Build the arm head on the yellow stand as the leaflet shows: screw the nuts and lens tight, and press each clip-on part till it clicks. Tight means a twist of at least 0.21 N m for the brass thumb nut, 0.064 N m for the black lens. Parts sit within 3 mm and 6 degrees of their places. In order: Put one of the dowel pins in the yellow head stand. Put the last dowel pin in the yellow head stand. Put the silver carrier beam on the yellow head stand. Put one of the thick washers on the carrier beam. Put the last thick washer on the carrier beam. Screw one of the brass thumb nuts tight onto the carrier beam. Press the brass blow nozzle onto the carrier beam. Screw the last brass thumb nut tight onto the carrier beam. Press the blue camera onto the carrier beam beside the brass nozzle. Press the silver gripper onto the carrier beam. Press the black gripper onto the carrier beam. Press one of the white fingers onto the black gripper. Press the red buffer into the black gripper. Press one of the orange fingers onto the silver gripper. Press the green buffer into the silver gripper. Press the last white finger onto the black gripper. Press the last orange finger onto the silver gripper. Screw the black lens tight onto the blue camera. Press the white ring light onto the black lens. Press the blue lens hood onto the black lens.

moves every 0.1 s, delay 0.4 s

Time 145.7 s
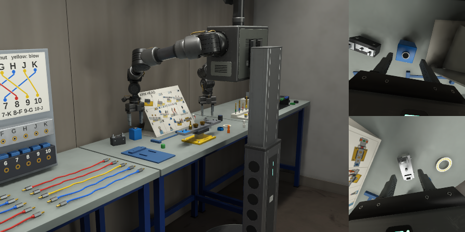C512 R553629844500600500598500519057e587522878 L439627778500600500574500568072e456527728

R501520500 L501518500
R501511500 L500510499
R500505499 L500505499
L500502500
hold
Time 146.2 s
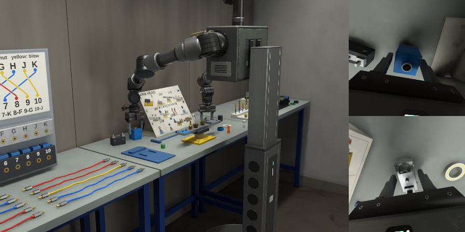C512 R552644844500600500598500519057e586533875 L438641778500600500574500567072e461536733

R500499500500500500460 L500500500500500500460
R500500500500500500460 L500500500500500500460
R500500500500500500460 L500500500500500500460
R500500500500500500460 L500500500501500500460
R500500500500500500490 L500500500501500500490
